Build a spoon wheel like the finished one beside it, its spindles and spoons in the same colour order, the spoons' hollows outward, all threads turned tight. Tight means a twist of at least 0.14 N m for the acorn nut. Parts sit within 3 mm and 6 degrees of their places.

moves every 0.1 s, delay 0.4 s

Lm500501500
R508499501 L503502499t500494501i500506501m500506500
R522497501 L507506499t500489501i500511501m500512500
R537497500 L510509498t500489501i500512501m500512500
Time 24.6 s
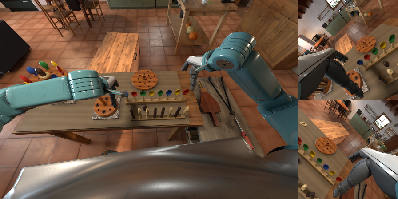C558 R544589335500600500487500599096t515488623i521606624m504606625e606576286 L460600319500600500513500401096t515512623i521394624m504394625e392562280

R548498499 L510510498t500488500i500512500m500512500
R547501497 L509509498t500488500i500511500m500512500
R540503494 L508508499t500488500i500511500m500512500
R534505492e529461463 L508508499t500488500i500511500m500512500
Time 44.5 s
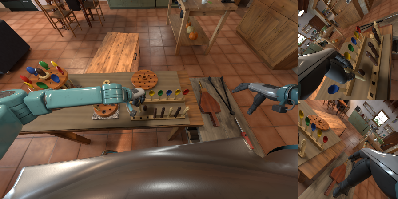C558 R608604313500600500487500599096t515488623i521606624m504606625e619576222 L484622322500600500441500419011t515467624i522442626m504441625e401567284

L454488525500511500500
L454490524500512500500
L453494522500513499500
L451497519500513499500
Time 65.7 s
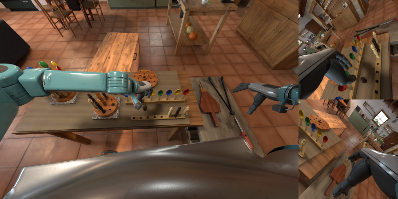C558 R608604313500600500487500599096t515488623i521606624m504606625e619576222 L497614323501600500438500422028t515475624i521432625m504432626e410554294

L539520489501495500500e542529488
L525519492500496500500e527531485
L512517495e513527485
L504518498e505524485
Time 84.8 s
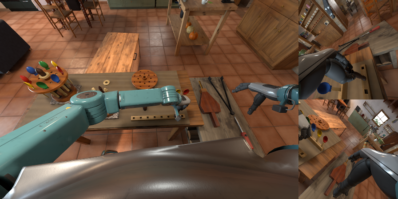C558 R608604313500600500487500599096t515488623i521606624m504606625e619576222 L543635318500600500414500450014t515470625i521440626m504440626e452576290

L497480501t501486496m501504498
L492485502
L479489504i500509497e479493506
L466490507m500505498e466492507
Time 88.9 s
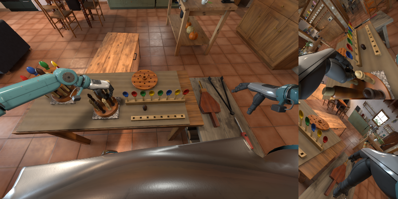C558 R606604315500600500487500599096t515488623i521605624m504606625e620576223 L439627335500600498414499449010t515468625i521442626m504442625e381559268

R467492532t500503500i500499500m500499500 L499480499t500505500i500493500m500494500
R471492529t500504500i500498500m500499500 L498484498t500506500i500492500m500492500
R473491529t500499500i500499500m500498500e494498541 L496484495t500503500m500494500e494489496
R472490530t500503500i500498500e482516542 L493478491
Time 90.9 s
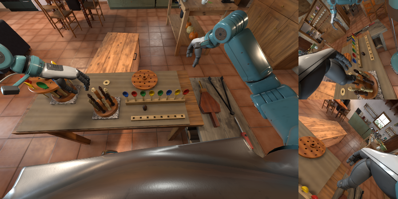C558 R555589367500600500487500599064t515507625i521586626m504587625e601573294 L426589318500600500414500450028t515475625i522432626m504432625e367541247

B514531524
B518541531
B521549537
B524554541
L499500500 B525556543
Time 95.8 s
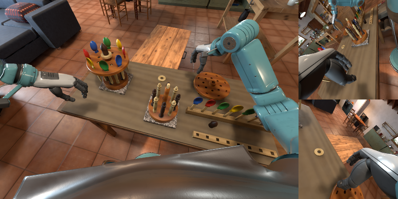C558 R560592358500600500486500599064t515507625i521586626m504587625e604579284 L427589308500600500414500450028t515475625i522432626m504432625e368551239

R546517499500486500500
R544513499500487500500
R538511499500489500500
R527511499500492499500
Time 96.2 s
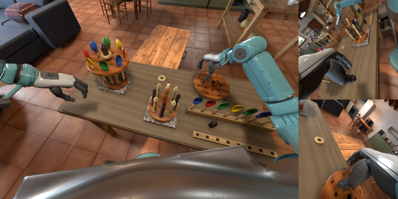C558 R576604358500600500472500596064t515507625i521586626m504587625e613578274 L427589308500600500414500450028t515475625i522432626m504432625e367551239

R516510500500495499500
R507506500
hold
hold
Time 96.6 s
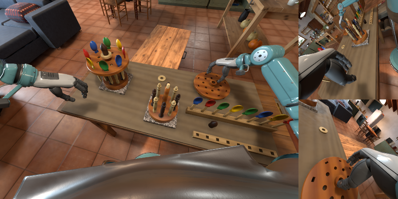C558 R594610358499600500454500589064t515507625i521586626m504587625e619573268 L427589308500600500414500450028t515475625i522432626m504432625e367551239

hold
R500508500t500504500i500496500m500495500
R499516500
R499522500i500495500m500495500
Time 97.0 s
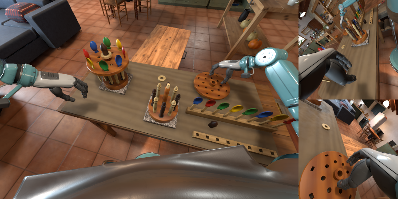C558 R598612358500600500450500587064t515507625i521586626m504587625e619573268 L427589308500600500414500450028t515475625i522432626m504432625e367551239

R500521500t500503500i500495500m500495500
R500517500t500503500i500495500m500495500
R500512500t500504500i500495500m500495500
R500507500t500504500i500495500m500495500
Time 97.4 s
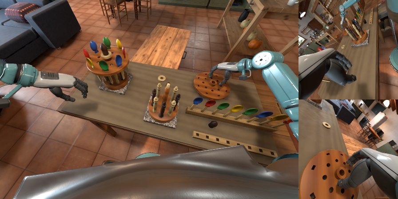C558 R598617358500600500451501587058t515510625i521583626m504583625e619574268 L427589308500600500414500450028t515475625i522432626m504432625e368551239

Rt500504500i500495500m500495500
R500501499t500504500i500494500m500495500
Rt500504500i500494500m500495500
Rt500505500i500494500m500495500
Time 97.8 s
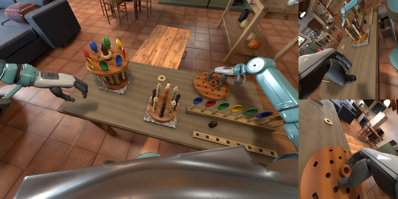C558 R598623358500600500451500587048t515514625i521577626m504577625e617577267 L427589308500600500414500450028t515475625i522432626m504432625e368551239

Rt500505500i500494500m500495500
Rt500501500i500494500m500495500
Rt500502499i500497499m500499499
Rt500513498i500492498m500497499
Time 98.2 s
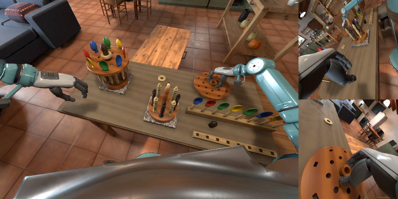C558 R598623358500600500451500587037t515518625i521571626m504570625e617577267 L427589308500600500414500450028t515475625i522432626m504432625e368551239

Rt502524494i499487496m500495498
Rt502531491i499482494m500492497
Rt502529491
Ri499481494m500490496
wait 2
R500500501
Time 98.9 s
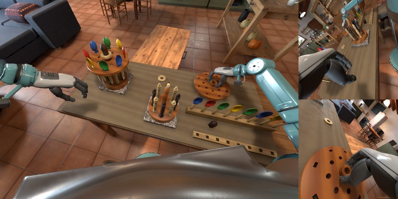C558 R598623357500600500451500587031t516521624i521568625m504567625e617577267 L427589308500600500414500450028t515475625i522432626m504432625e368551239

R500493500
R499485499500499500500t501522495i500486496m501493498
R494475496501494500500
R488468491500489500500t502524493i500484495m501492497
R482462486500485500500t502527492i499482495m501490497
R477457483500482500500t502528491i499481494m501490496
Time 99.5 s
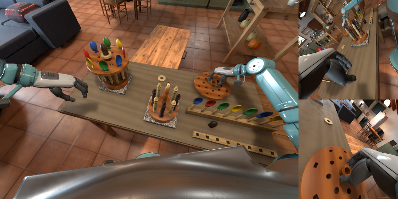C558 R598623357500600499451501587031t515522624i520568625m503567625e617577267 L427589308500600500414500450028t515475625i522432626m504432625e367551239

R473455481500480500500
R471455481500479500500
R469458480500480500500
R468459479500480500500
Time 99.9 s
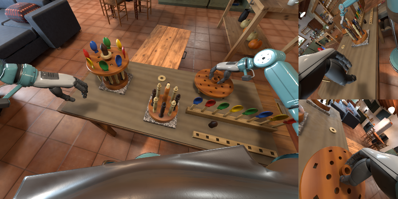C558 R593611354500600500439500579031t515522624i521568625m504567625e620572267 L427589308500600500414500450028t515475625i522432626m504432625e367551239

R466460478499480501500
R465462478499480501500
R463465479500480501500
R461467479500479500500
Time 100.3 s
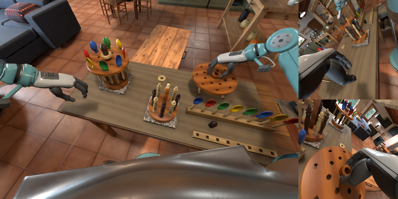C558 R581593346501600500419501558030t515522624i521568626m504567625e622567269 L427589308500600500414500450028t515475625i522432626m504432625e367551239

R459469478500478500500
R457472478500477500500e479494530
R454478478499477501500e478492530
R452483479499476501500e477489530
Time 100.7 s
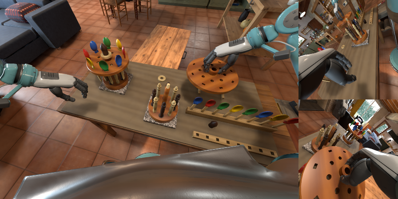C558 R567578336500600500405500532030t515522624i521568626m504567625e619564277 L427589308500600500414500450028t515475625i522432626m504432625e367551239

R451490479499477500500e474491529
R450494480500478500500t503528492e467496528
R451498480500479501500e467497525
R454501482500481501500e470495521
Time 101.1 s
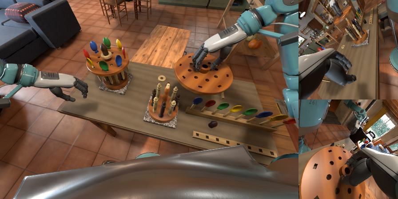C558 R549567327501600500400501500030t515522624i521568626m504567625e611562290 L427589308500600500414500450028t515475625i522432626m504432625e367551239

R467504488500485501500e476497514
R480504493500488501500
R492502497
R498500499500498500500
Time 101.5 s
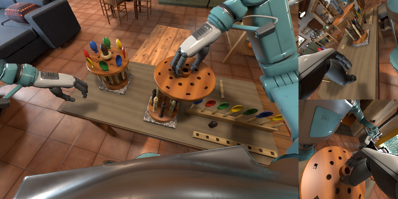C558 R528564318501600500406501467031t515522624i521568626m504567625e598559302 L427589308500600500414500450028t515475625i522432626m504432625e368551239

R500499500
hold
R500499500
R499502499500503501500
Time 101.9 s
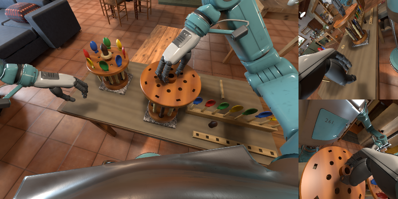C558 R518566315500600500413500451031t515522624i521568626m504567625e590559306 L427589308500600500414500450028t515475625i522432626m504432625e368551239

R498505498499505501500
R499510498
R500515500
R500517500
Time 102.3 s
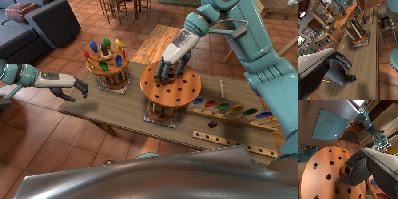C558 R518566315500600500413500451031t515522624i521568626m504567625e590559306 L427589308500600500414500450028t515475625i522432626m504432625e368551239

R500515500t504528492
R500514500
R500513500
R500511500
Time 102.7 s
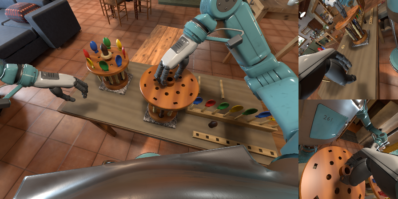C558 R517571314499600499411499454031t515522624i521568626m504567625e591562304 L427589308500600500414500450028t515475625i522432626m504432625e368551239

R500509499
R500509499
R500509500
R500508500
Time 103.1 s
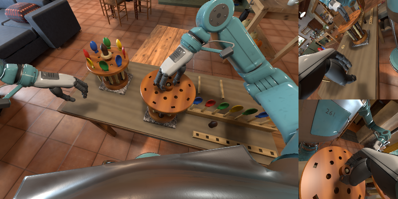C558 R517578314499600499411499455030t516522624i521568626m504567625e592565302 L427589308500600500414500450028t515475625i522432626m504432625e368551239

R500507500
hold
R501500500
hold
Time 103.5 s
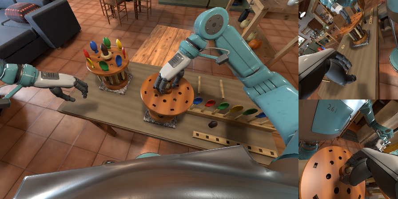C558 R517582314500600500411499454030t516522624i521568626m504567625e593567300 L427589308500600500414500450028t515475625i522432626m504432625e368551239

hold
R500501500t501521495i499486496m500492498
Rt500507499i500495499m500497499
R500500500t500499500i500501500m500501500
R500498500t500499500
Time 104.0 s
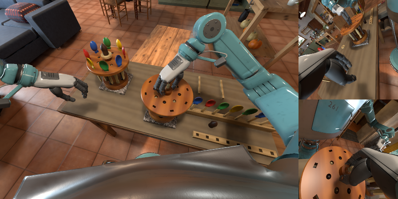C558 R518584314499600500411499454031t516522624i521568626m504567625e594568300 L427589308500600500414500450028t515475625i522432626m504432625e368551239

R500490500t500499500i500502500m500502500
R500482501t500498500i500502500m500502500
R500483505500501500500t500495500i500506500m500506500
R500490512500503500500t500491500i500511500m500511500
R500496525500507500500t499488500i500514500m500515500
R500500538500510500500t499486500i500516500m500517500
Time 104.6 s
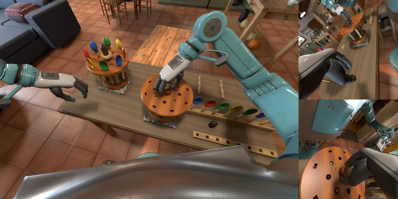C558 R518583314500600500411499455035t516519625i521570626m504569626e593567300 L427589308500600500414500450028t515475625i522432626m504432625e367551239

R500503547500512500500t500489500i500513500m500514500
R500506551501513500500
R499512550501513500500
R500519548501513500500
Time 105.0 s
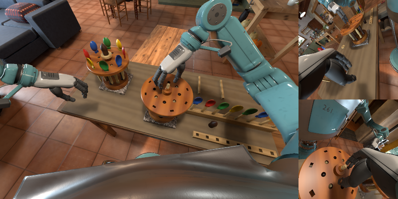C558 R518578320500600500409499459055t516511625i522581626m504580626e592564303 L427589308500600500414500450028t515475625i522432626m504432625e368551239

R501529543501513500500
R502536538501513500500
R503541534501512499500
R504543532501511499500
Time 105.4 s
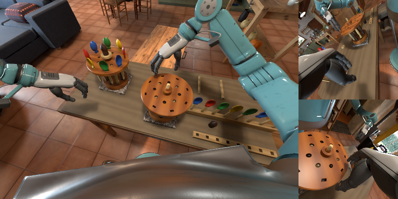C558 R517580340499600499403499476079t516500625i522594626m504594626e587562306 L427589308500600500414500450028t515475625i522432626m504432625e368551239

R504545530501511500500
R504544529501511500500
R504542528501510500500
R503538526501510500500
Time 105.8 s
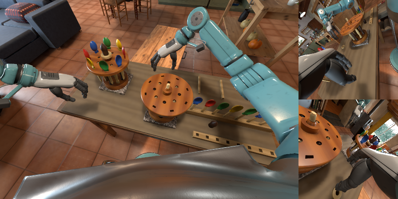C558 R518594357500600499400500494079t516500625i522594626m504594626e582565307 L427589308500600500414500450028t515475625i522432626m504432625e367551239

R502529518501508500500
R502520511501505500500
R501510505
hold
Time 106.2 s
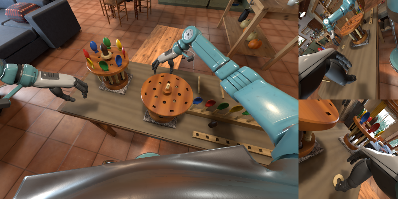C558 R520612369500600499400500510079t516500625i522594626m504594626e575568307 L427589308500600500414500450028t515475625i522432626m504432625e367551239

hold
R500500499500501500500
hold
R500501500
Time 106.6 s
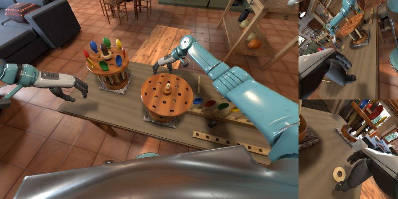C558 R521621375500600500402500518079t516500625i522594626m504594626e570569308 L427589308500600500414500450028t515475625i522432626m504432625e368551239

hold
hold
R499506500t499501500m500498500
R499514500t499504500i500498500m500496500
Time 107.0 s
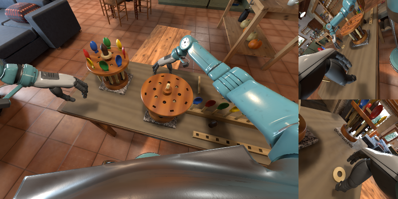C558 R521621375500600500402500518079t516500625i522594626m504594626e570569308 L427589308500600500414500450028t515475625i522432626m504432625e368551239

R499519500m500496500
R500519500t500503500i500497500m500495500
R500515500t500503500m500495500
R500511500t500503500i500497500m500495500
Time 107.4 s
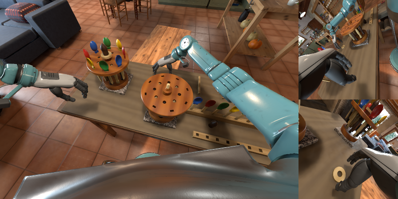C558 R521622375500600500402500518079t515500625i522594626m504594626e570569308 L427589308500600500414500450028t515475625i522432626m504432625e367551239

Rt500503500m500495500
Rt500503500i500498500m500495500
R501501500500499499500t500503500i500497500m500495500
Rt500503500m500495500
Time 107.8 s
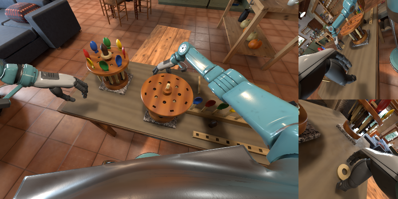C558 R521630375500600500402500518070t515504625i521591626m504588626e566570307 L427589308500600500414500450028t515475625i522432626m504432625e368551239

Rt500503500m500495500
Rt500503500i500497500m500495500
Rt500504500m500494500
Ri500497500m500495500
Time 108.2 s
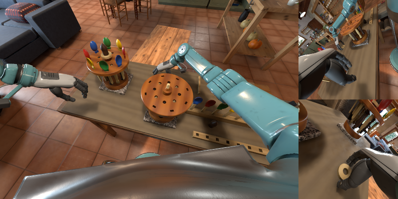C558 R520631375500600500402500518063t515507625i521588626m504583626e566571307 L427589308500600500414500450028t515475625i522432626m504432625e368551239

Rt500504500i500497500m500495500
Rt500504500i500496500m500495500
Rt500499500m500499500
R500499500i500496500
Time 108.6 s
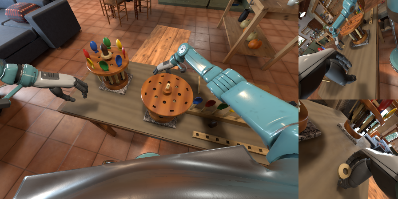C558 R520631375500600500402500517055t515511625i521585626m504578626e565570307 L427589308500600500414500450028t515475625i522432626m504432625e368551239

R500487499i500495500
R500471498500501500500i500494500e519496500
R499457492i500494500e528495498
R498451483500501500500i500493500e531495496
